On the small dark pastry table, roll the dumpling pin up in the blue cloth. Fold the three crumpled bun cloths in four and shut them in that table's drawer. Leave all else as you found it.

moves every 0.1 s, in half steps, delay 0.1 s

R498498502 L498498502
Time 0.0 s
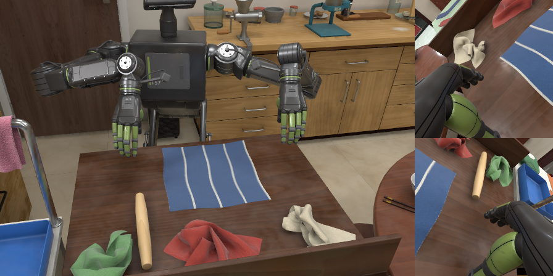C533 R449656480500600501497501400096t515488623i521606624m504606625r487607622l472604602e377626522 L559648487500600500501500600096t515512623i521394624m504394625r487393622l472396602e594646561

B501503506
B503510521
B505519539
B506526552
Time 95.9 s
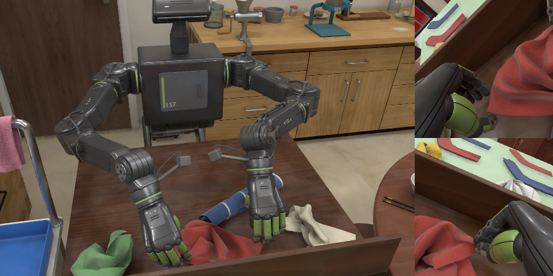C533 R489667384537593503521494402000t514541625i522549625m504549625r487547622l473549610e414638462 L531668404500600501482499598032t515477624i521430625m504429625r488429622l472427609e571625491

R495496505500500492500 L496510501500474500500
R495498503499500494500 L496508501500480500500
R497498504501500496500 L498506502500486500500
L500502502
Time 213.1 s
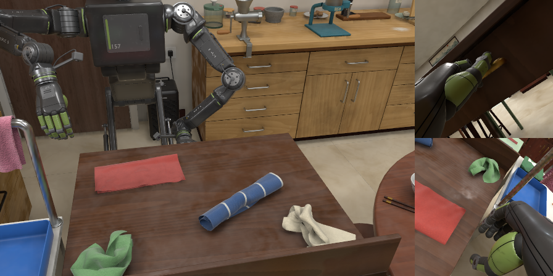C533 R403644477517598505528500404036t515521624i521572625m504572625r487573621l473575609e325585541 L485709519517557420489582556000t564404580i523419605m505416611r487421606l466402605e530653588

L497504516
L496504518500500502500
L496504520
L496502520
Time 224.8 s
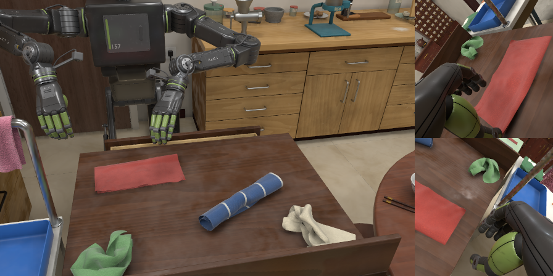C533 R403644477517598505528500404036t515521624i521572625m504572625r487573621l473575609e325585541 L469656490500598479540519590072t515497624i521410625m504410625r488409622l473408608e538617572

L478496477510528490500
L478496477510526490500
L478498477512526490500
L478498477512528492500
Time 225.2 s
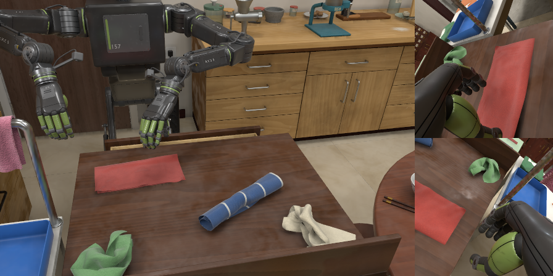C533 R403644477517598505528500404036t515521624i521572625m504572625r487573621l473575609e325585541 L464656485504599487558508581072t515497624i521410625m504410625r488409622l473408608e531613565

L478496479507528493500
L480498480505528495500
L481504482503530496500
L483508482500532500500
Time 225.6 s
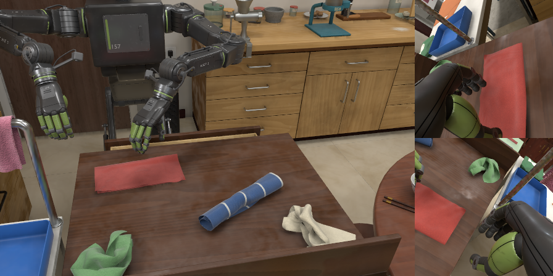C533 R403644477517598505528500404036t515521624i521572625m504572625r487573621l473575609e325585541 L459656480507599492574500567072t515497624i521410625m504410625r488409622l473408608e523612558

L483512482498532500500
L485514483498530500500
L483516482498530500500
L485520485498530500500
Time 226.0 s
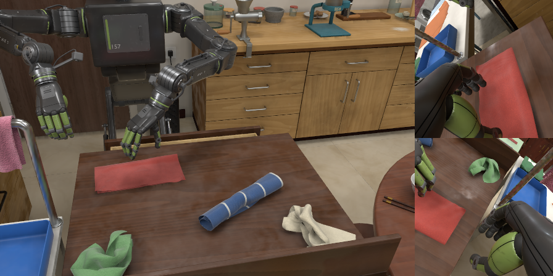C533 R403644477517598505528500404036t515521624i521572625m504572625r487573621l473575609e325585541 L455659476505599491588501548072t515497624i521410625m504410625r488409622l473408608e515615554

L486520487500530498500
L488518487500526498500
L489512492498520500500
L495508495498514500500
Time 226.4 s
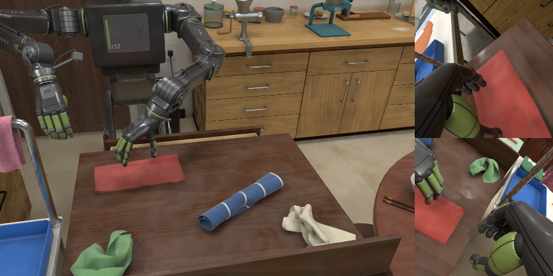C533 R403644477517598505528500404036t515521624i521572625m504572625r487573621l473575609e325585541 L452664472503599490596500529072t515497624i521410625m504410625r488409622l473408608e505617550

hold
L502500502500502500500
hold
hold
hold
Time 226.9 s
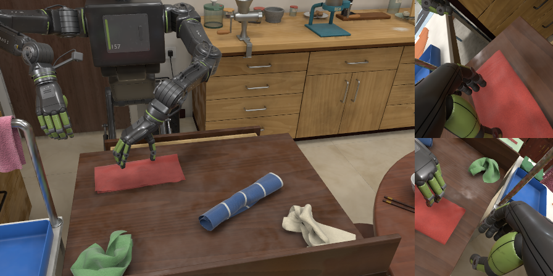C533 R403644477517598505528500404036t515521624i521572625m504572625r487573621l473575609e325585541 L451665472503599490597500524072t515497624i521410625m504410625r488409622l473408608e502618549

hold
L502496502
L501494504
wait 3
L502502502
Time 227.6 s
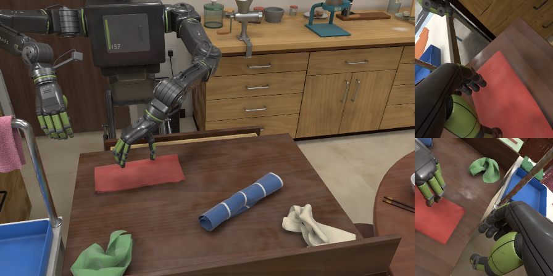C533 R403644477517598505528500404036t515521624i521572625m504572625r487573621l473575609e325585541 L451664472503599490597500524072t515497624i521410625m504410625r488409622l473408608e502618549

L502506502
L502508502
L502508502502500502500
L502510502
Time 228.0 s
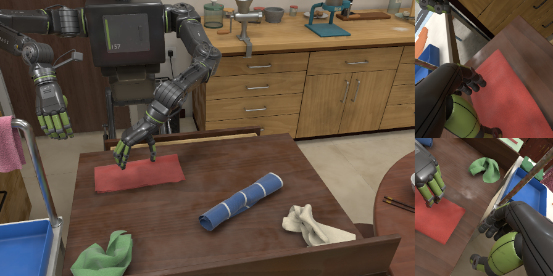C533 R403644477517598505528500404036t515521624i521572625m504572625r487573621l473575609e325585541 L451666472502599490597500524072t515497624i521410625m504410625r488409622l473408608e502618549

L502510502
L502510502
L502510502
L502508502
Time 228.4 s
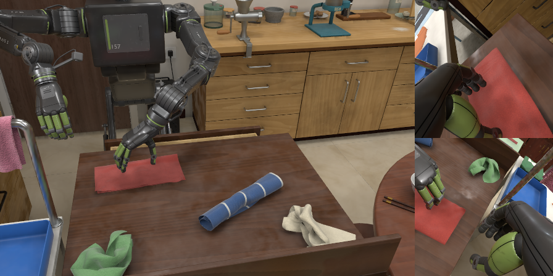C533 R403644477517598505528500404036t515521624i521572625m504572625r487573621l473575609e325585541 L451669472502600490597501524072t515497624i521410625m504410625r488409622l473408608e501620549

L502508500502500502500
L502508500
L502510502
L502508502
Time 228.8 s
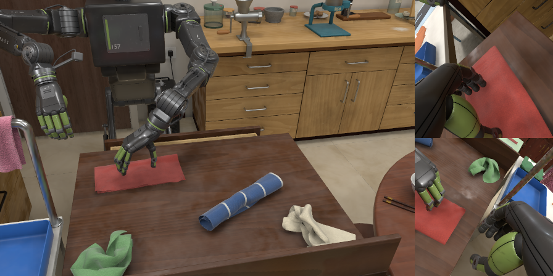C533 R403644477517598505528500404036t515521624i521572625m504572625r487573621l473575609e325585541 L451671471501600491597502524072t515497624i521410625m504410625r488409622l473408608e499621549

L502508502
L502508502502500500500
L502510502
L502510502
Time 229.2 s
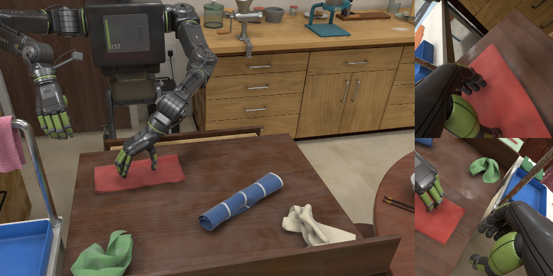C533 R403644477517598505528500404036t515521624i521572625m504572625r487573621l473575609e325585541 L452673471500600492597501524072t515497624i521410625m504410625r488409622l473408608e498622549

L502510502
L502506502
L502498502
hold
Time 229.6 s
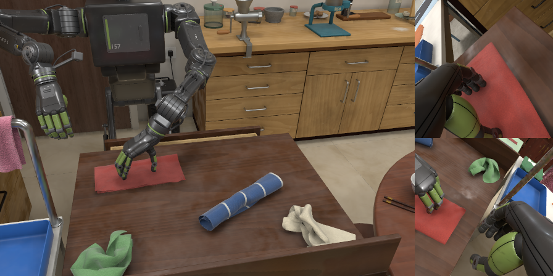C533 R403644477517598505528500404036t515521624i521572625m504572625r487573621l473575609e325585541 L451675471500600492597502524072t515497624i521410625m504410625r488409622l473408608e497623549

L502498502t501500500
hold
hold
hold
hold
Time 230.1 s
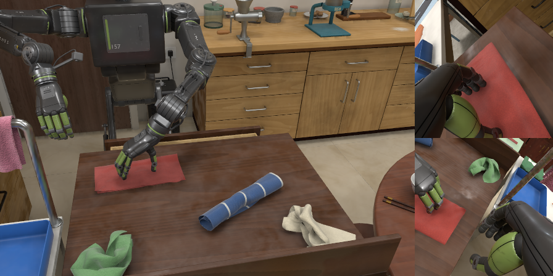C533 R403644477517598505528500404036t515521624i521572625m504572625r487573621l473575609e325585541 L451675471500600492597501524072t515497624i521410625m504410625r488409622l473408608e497623549

L502500502
L502502502
hold
Lt500500501
L502504502
Li499501500
Lt500501500
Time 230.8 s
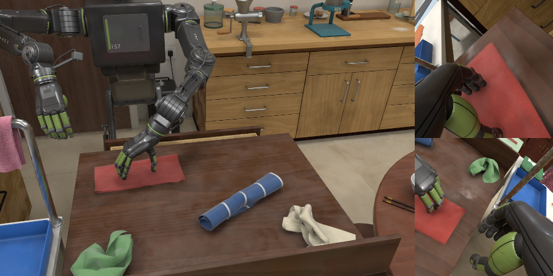C533 R403644477517598505528500404036t515521624i521572625m504572625r487573621l473575609e325585541 L451675471500600492597502524072t515497625i521410625m504410625r488409622l473408608e497622549

Lt500497500i500502500m500501500r500506500l500505501
Lt500490500i500505500m500503500
Lt501484500i500508500m500505500l500503500
Lt501487500r500503500l499499499
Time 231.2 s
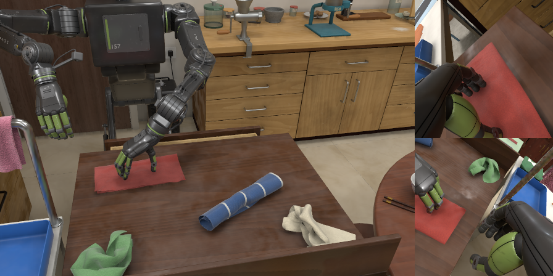C533 R403644477517598505528500404036t515521624i521572625m504572625r487573621l473575609e325585541 L451675471501600492597501524070t515496625i521411625m504411625r488414622l473415610e497622549

Lt501493500m500504500r500504500l499500499
L501506504t501496499i500504500m500504500r500506500l499503498
L501506504500500502500t501498499m500504500r500506500l499503498
Lt501493499i500506500m500505500r500505500l499503498
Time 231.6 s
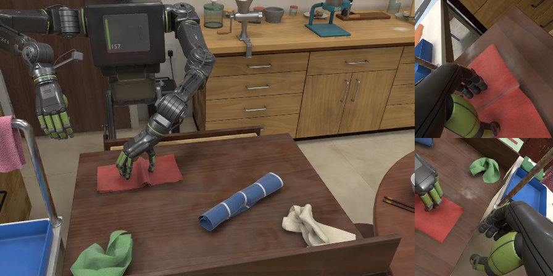C533 R403644477517598505528500404036t515521624i521572625m504572625r487573621l473575609e325585541 L452675471501600492597501524056t515487625i520417625m504416625r488418622l473419611e497622549

L501504504t501492500i500507500m500505500r500504500l500502499
Lt501491500i500507500m500504500r500504500l500502500
Lt501492499i500507499m500505499r500505500l500504500
Lt501493499i500507499m500505499r500505500l500505500
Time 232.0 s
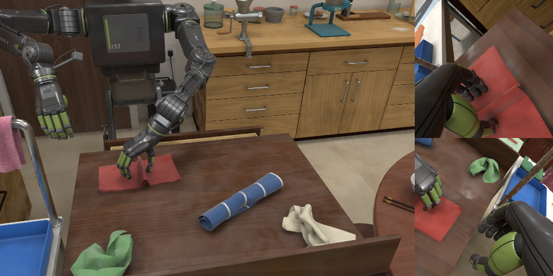C533 R403644477517598505528500404036t515521624i521572625m504572625r487573621l473575609e325585541 L451675471500600492597502524044t515481624i520423625m504422625r488424622l473423609e497623549

Lt501494499i500506499m500505499r500505500l500505500
Lt500495499i501505500m500504500l500504500
Lt500495499i501504500r500503500l500503500
Lt500496500i500504500m500503500r500503500l500503500
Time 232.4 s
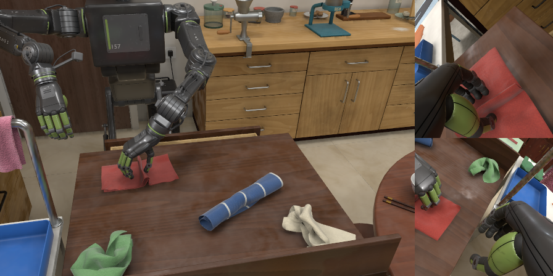C533 R403644477517598505528500404036t515521624i521572625m504572625r487573621l473575609e325585541 L451675471500600492597502524031t515474623i520429624m504428624r488430622l472428609e497623549

L504504503t500497500i500504500m500503500r500503500l500503500
Lt500497500i500504500r500503500
Lt500497500i500504500m500503500r500503500l500503500
L503506505t500497500i500504500
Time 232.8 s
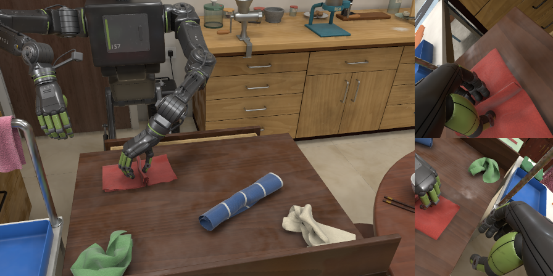C533 R403644477517598505528500404036t515521624i521572625m504572625r487573621l473575609e325585541 L451675471500600492597502524024t515470623i521432625m504431624r488434622l472432609e497623549

Lt500497499i500504499m500503500r500502500l500503500
Lt500497499i500504499m500503500r500503500l500503500
L505504503t500497499
Li500503500
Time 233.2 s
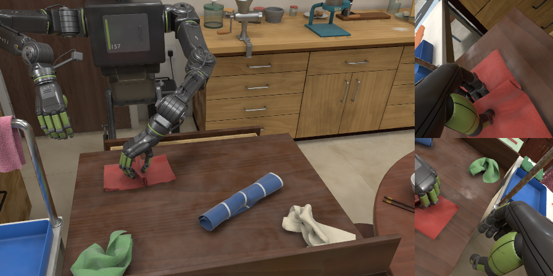C533 R403644477517598505528500404036t515521624i521572625m504572625r487573621l473575609e325585541 L451675471499600492597503524018t515468622i521435624m504435624r488437622l472435609e497623549

L504504503
Lt501498500m500501500l500501500
Lt501497500i500504500r500501500
hold
Lt500497500m500501500r500502500l501501500
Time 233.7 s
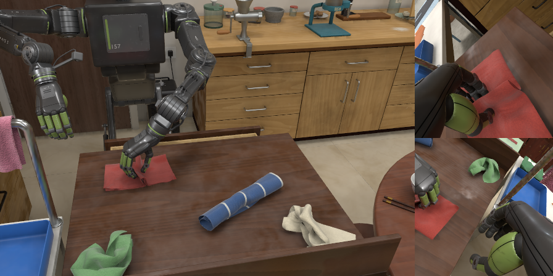C533 R403644477517598505528500404036t515521624i521572625m504572625r487573621l473575609e325585541 L451675471499600492597503524015t516466622i521436625m504437624r488439622l472437609e497623549

Lt500497500i500504499m500502500l501502500
Lr500502500
Lt500497499i500505499m500502500l500502500
Lt500496499r500502500
Lm500502500l500501500
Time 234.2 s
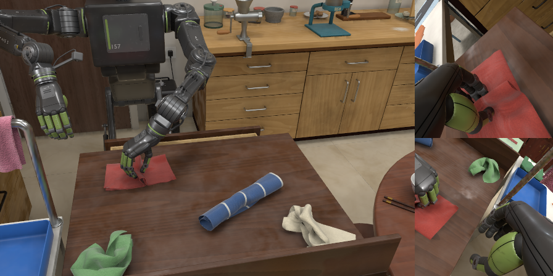C533 R403644477517598505528500404036t515521624i521572625m504572625r487573621l473575609e325585541 L451675471499600492597502524010t516464623i521439624m504439624r488442622l473440609e497623549

Ll500501500
Li500503500r500501500l500502500
Lt500497500m500501500
Lr500501500
Li500503499m500502500r500502500l500501500
Lt501496499i500504499m500503500l500502500
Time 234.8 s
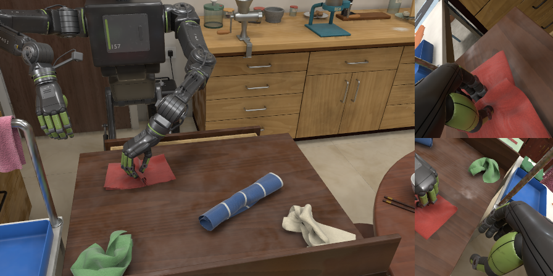C533 R403644477517598505528500404036t515521624i521572625m504572625r487573621l473575609e325585541 L451675471500600492597502525005t515462623i521442625m504441624r488444622l473442609e497623549

Lr500502500
hold
Ll500501500
L502498502500500500500i500504500r500501500
Lt500496499
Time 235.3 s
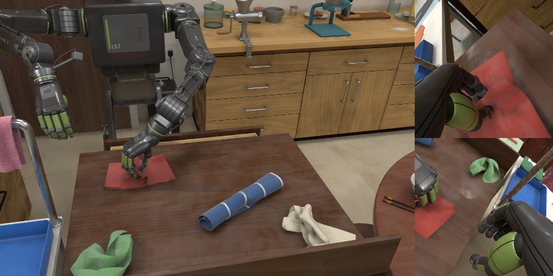C533 R403644477517598505528500404036t515521624i521572625m504572625r487573621l473575609e325585541 L451675471500600492597502525004t515461623i521443624m504443625r488446622l472444609e497623549

L504498503t500495499i500504499m500502500l500501500
L503494505500500498500m500502500r500502500
L503488505t501495499i500504499m500503500l500502500
L501480504
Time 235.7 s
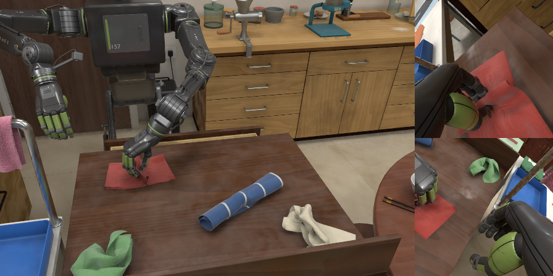C533 R403644477517598505528500404036t515521624i521572625m504572625r487573621l473575609e325585541 L452674471500600492597502524001t515460623i521444625m504444625r488447622l472445609e497623549

L502476502t501495498r500501500
L502474502t500494498i500505499m500503499r500502500l500501500
L501474504
L501474504
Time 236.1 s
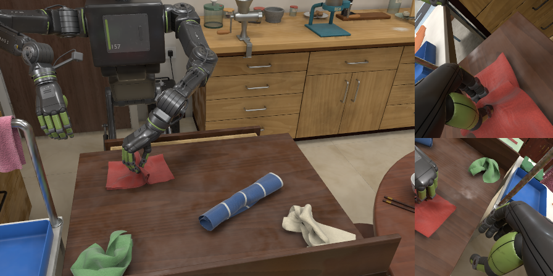C533 R403644477517598505528500404036t515521624i521572625m504572625r487573621l473575609e325585541 L452670471501600492597501524000t516460623i521445625m504445625r488449622l472447609e498621549

L500474502502500500500l500501500
L500474502
L499476504t500493498
L501476504
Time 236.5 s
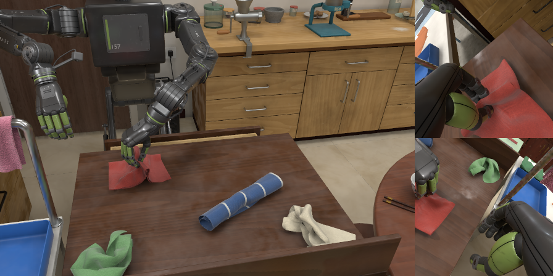C533 R403644477517598505528500404036t515521624i521572625m504572625r487573621l473575609e325585541 L451665471500600493597501524000t515460623i522446625m504445625r488450622l472448609e498618548

L501474504m500503499
L501474504i499505498
L501476504r500501500
L501476504l501501500
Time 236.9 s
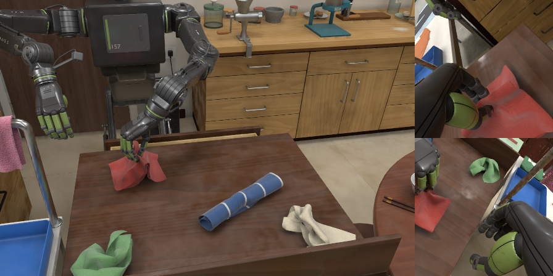C533 R403644477517598505528500404036t515521624i521572625m504572625r487573621l473575609e325585541 L452660472501600493597501524000t515460623i521445625m504446625r488450622l472448609e499616548

L501474504
L501474504
L501476504
L501476504
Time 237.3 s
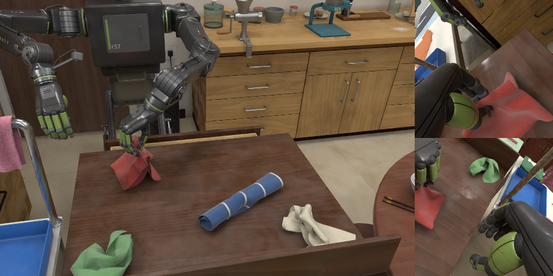C533 R403644477517598505528500404036t515521624i521572625m504572625r487573621l473575609e325585541 L451655472501600493597501524000t515460623i521445625m504446625r488451622l473449609e500614548

L501476504
L501476506
L501476506
L501474506
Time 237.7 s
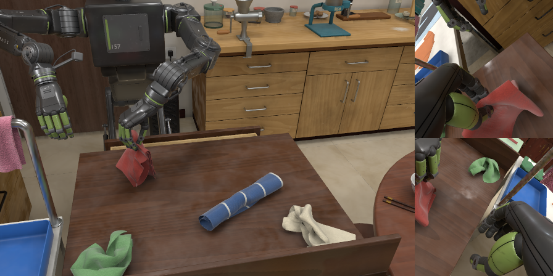C533 R403644477517598505528500404036t515521624i521572625m504572625r487573621l473575609e325585541 L451650472501600493597501524000t515460623i521445625m504446625r488451622l473449609e501612548

L501474506e502484500
L501476504e500484500
L501480504e500490502
L499484504e498490502
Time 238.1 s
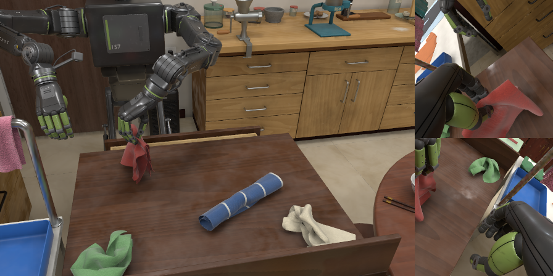C533 R403644477517598505528500404036t515521624i521572625m504572625r487573621l473575609e325585541 L451646473501600493597501525000t515460623i521445625m504446625r488451622l473449609e502609548

L501484504e498490500
hold
hold
hold
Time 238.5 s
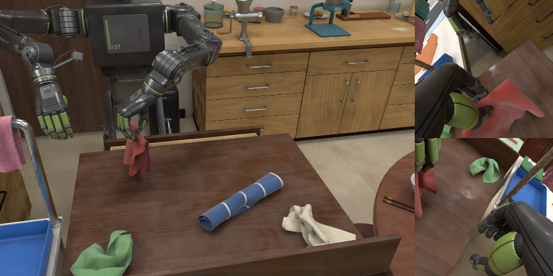C533 R403644477517598505528500404036t515521624i521572625m504572625r487573621l473575609e325585541 L451643473501600493597501524000t515460623i521445625m504446625r488451622l473449609e502607548

hold
hold
hold
hold
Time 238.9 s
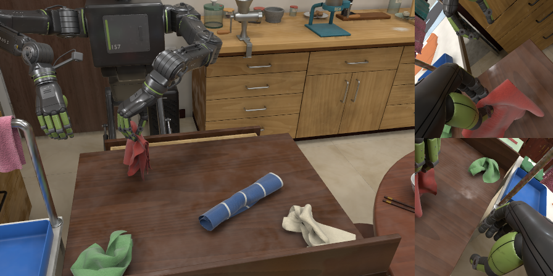C533 R403644477517598505528500404036t515521624i521572625m504572625r487573621l473575609e325585541 L451644473501600493597501524000t515460623i521445625m504446625r488451622l473449609e502607548

hold
hold
hold
hold
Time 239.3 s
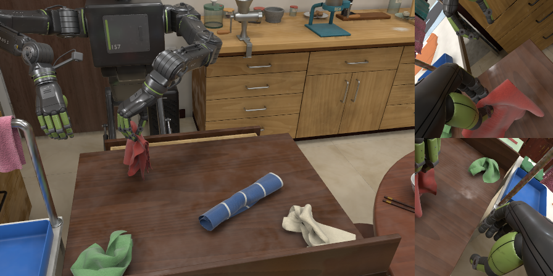C533 R403644477517598505528500404036t515521624i521572625m504572625r487573621l473575609e325585541 L451644473501600493597501524000t515460623i521445625m504446625r488451622l473449609e502607548

hold
hold
hold
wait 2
L500496512
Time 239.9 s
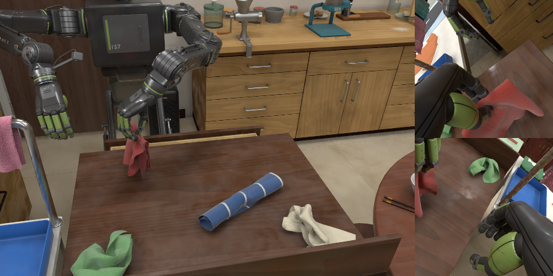C533 R403644477517598505528500404036t515521624i521572625m504572625r487573621l473575609e325585541 L451644473501600493597501524000t515460623i521445625m504446625r488451622l473449609e502607548

L499496524
L499498535
L498498542
L496498550
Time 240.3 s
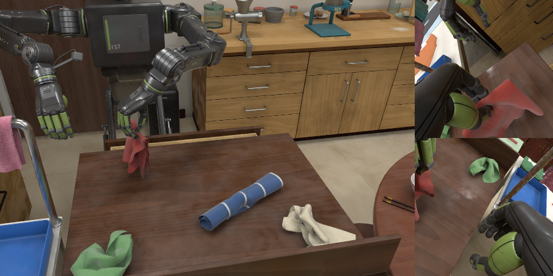C533 R403644477517598505528500404036t515521624i521572625m504572625r487573621l473575609e325585541 L451644477501600493597501524000t515460623i521445625m504446625r488451622l473449609e506609550

L497498556502500500500
L497500556
L497500555
L498498553
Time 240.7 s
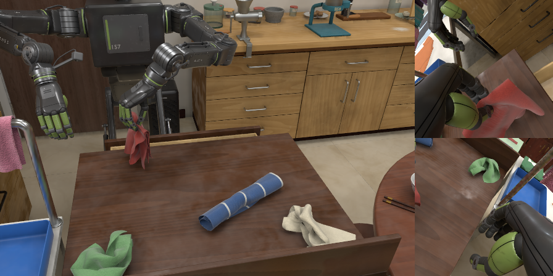C533 R403644477517598505528500404036t515521624i521572625m504572625r487573621l473575609e325585541 L450644488501600493597501525000t515460623i521445625m504446625r488451622l473449609e516611554

L500498551502502500500
L500500549
L498500549e525502517
L499500547e525496517
